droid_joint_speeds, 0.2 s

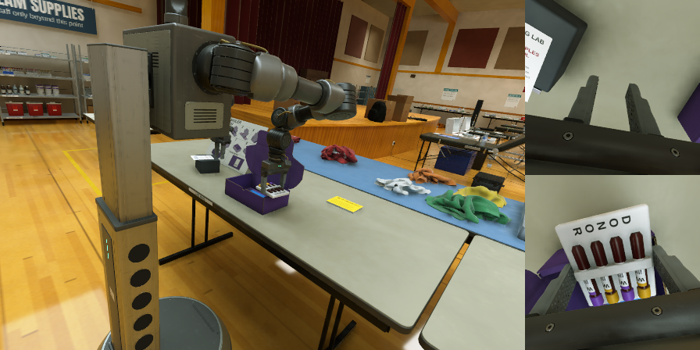R joints 83 15 -114 111 -68 -15 98, 411 -118 903, 0 0 -100, -100 6 0, 89. L joints 89 44 -117 113 -64 -11 -20, 439 311 922, 0 0 -100, 6 -100 0, 34. Torso joints 846. Base. Camera -342 -811 1319, 66 67 -33, 73 -67 11

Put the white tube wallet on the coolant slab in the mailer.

[0.01, -0.67, 0.15, -0.56, -0.13, 0.27, -0.10, 0.29, 0.00, 0.00, 0.00, 0.00, 0.00, 0.00, 0.00, 0.69, 0.001, 0.000, 0.000, 0.00]
